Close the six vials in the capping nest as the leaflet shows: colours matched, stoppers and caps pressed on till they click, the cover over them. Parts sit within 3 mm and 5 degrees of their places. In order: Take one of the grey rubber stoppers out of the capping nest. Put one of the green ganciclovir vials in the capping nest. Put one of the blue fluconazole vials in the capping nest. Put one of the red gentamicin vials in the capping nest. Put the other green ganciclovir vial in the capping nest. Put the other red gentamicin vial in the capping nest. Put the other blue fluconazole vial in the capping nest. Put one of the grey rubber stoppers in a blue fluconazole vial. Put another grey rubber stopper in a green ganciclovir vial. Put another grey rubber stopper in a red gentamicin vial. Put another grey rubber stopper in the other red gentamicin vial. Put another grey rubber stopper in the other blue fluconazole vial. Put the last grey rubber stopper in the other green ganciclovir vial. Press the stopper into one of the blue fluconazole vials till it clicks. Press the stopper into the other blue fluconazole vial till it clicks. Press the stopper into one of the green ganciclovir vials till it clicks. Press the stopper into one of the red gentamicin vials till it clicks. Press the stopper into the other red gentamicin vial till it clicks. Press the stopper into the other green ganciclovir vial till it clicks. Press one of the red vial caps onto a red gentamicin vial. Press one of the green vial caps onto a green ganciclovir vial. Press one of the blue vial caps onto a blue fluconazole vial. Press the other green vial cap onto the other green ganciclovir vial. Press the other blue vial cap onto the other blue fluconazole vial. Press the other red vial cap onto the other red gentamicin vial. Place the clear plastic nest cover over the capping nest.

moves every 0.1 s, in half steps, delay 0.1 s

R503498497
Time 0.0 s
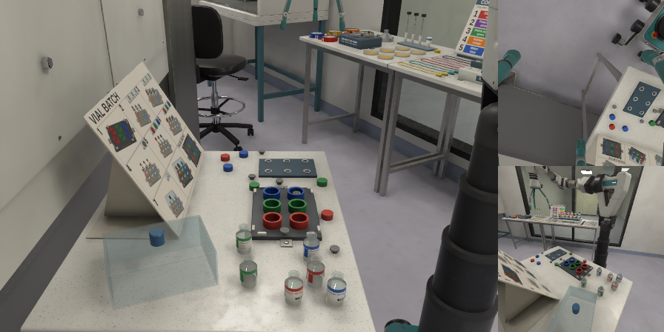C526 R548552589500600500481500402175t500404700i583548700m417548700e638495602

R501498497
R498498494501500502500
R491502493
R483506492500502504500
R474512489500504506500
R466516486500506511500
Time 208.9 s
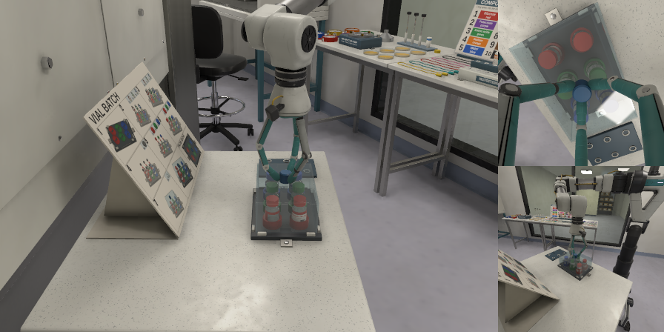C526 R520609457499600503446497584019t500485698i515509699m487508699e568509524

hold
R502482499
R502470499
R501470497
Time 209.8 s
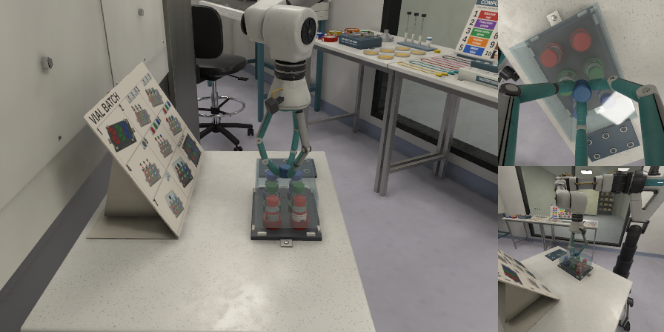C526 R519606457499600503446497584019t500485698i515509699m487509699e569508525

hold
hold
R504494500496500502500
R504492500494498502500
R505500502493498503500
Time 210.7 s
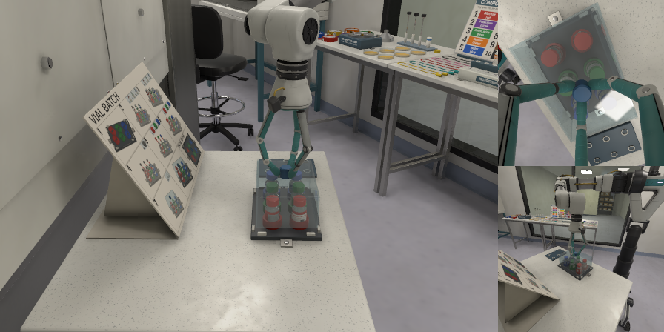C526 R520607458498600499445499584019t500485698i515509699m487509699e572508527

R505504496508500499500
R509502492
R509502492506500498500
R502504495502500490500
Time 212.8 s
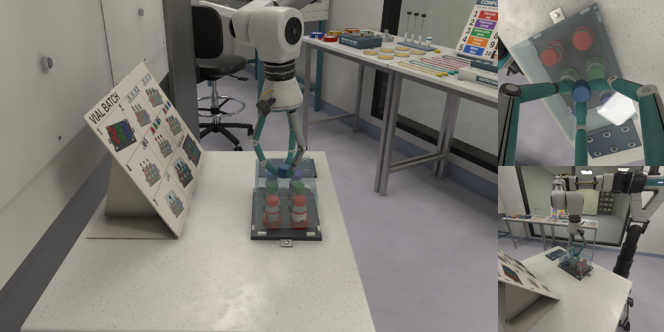C526 R519606457507600503445501584019t500484698i514509698m487508699e565508523

R513490499495500515500
R520486502494500526500
R522492501492500527500
R518502501
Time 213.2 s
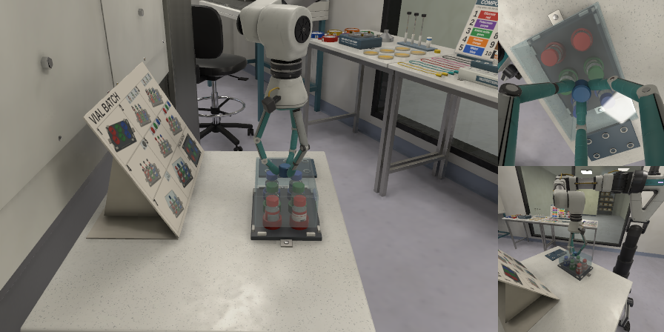C526 R520605457497600501445498584019t500484698i514509698m487508699e571507526

R507508501
R502506504
R503504501504502500500
R505502496509502501500
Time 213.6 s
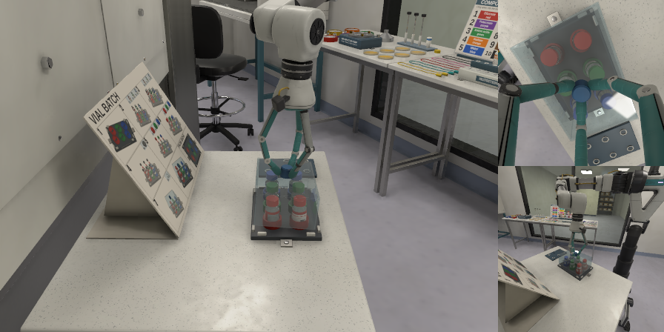C526 R520606458494600499445497584019t500484698i514509698m487508699e573507527

R509502492
R509502492506500498500
R502504495502500490500
R492506497501500482500
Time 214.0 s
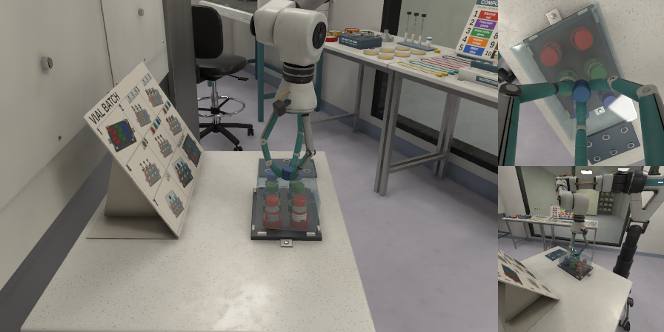C526 R521608457495600503446495584019t500484698i514509698m487508699e571508526

R486506497499500483500
R488504497
R495500498
hold
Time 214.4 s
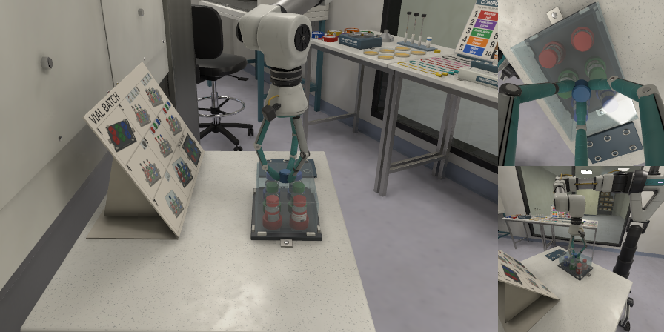C526 R519609457503600503446499584019t500484698i514509698m487508699e567508524

Rt500522492m537482480
hold
hold
hold
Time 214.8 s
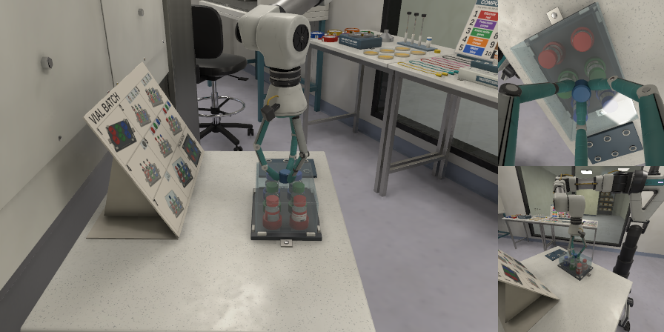C526 R519609457503600503446499584019t500484698i514509698m487508699e567508524

R504498498t500517494i474487489m529486486
R504500498t500506498i491496497m510495496
Rt500499500i501500500m499500500
Rt500499500i501501500m499500500
Rt500498500i501501500m499501500
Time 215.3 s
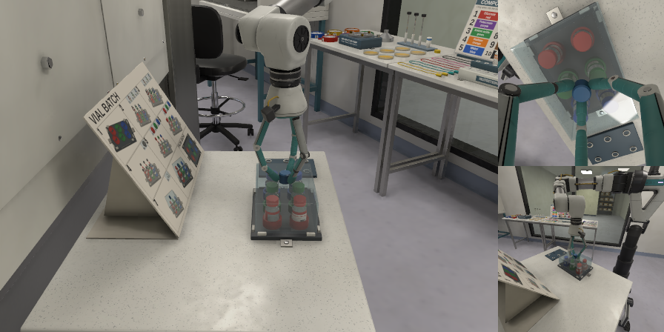C526 R519609457503600503446499584024t500482698i517510699m485509700e567508524

R502492499t500498500i501501500m499501500
R504470498497500503500t500494500i504503500m494503500
R510440498494500507500t500488501i510505500m489506500
R532408498t500484501i514508501m485508500
R556390498t500483501i515508501m485508500
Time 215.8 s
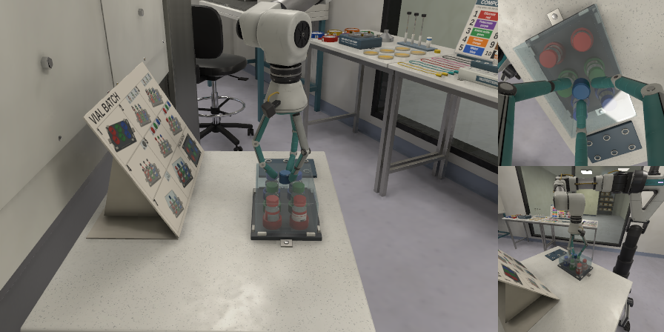C526 R520605457501600501446500584042t500473699i524514699m477514700e571507526

R568396495i510506500
R566418496
R547448498
hold
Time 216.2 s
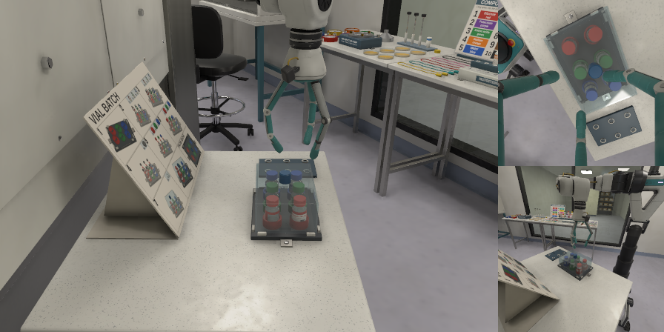C526 R528591457499600500446500584069t500459700i536521699m465520700e577505529

hold
hold
hold
hold
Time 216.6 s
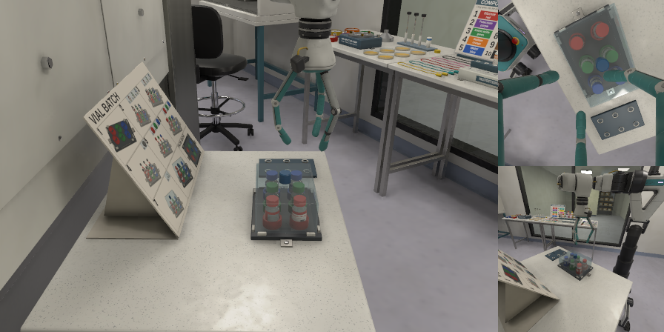C526 R531588457500600500446500584070t500459700i536521699m465520700e579505530

hold
hold
hold
hold
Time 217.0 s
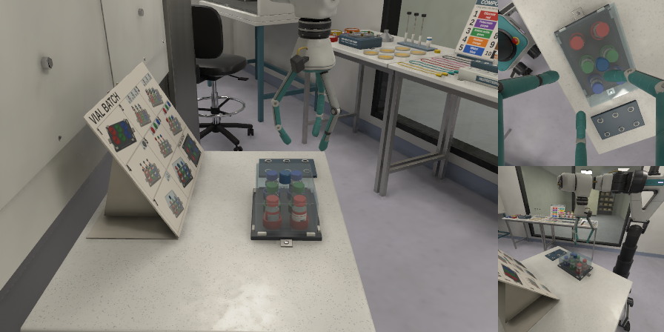C526 R531588457500600500446500584070t500459700i536521699m465520700e579505530

hold
hold
hold
hold
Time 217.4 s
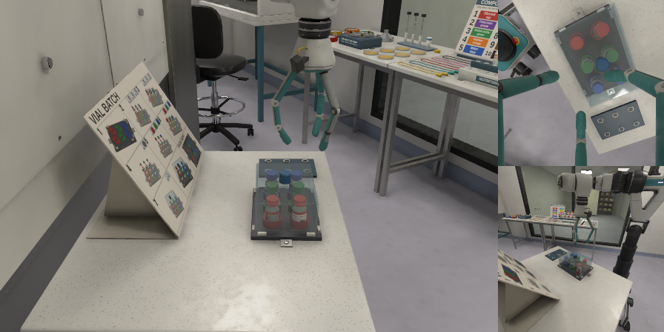C526 R531588457500600500446500584070t500459700i536521699m465520700e579505530

done
